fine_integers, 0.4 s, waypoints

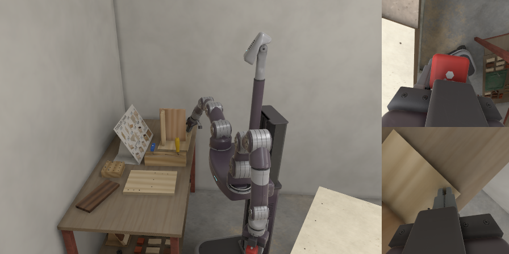R 145 -802 799, 27 -36 -89, -79 -61 1, 6. L 86 471 870, 1 1 -100, 77 -64 0, 46. Base. Camera 494 1296 1908, -15 -88 -45, -98 17 0
14510,-80180,79936,25712,-12595,6149,611,8603,47105,86954,-28401,-13376,-136,4577,0,0,0

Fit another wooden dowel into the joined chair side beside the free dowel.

14641,-80259,78665,25768,-12636,6078,10,8629,47005,87144,-28379,-13364,-142,3580,2,-8,-1
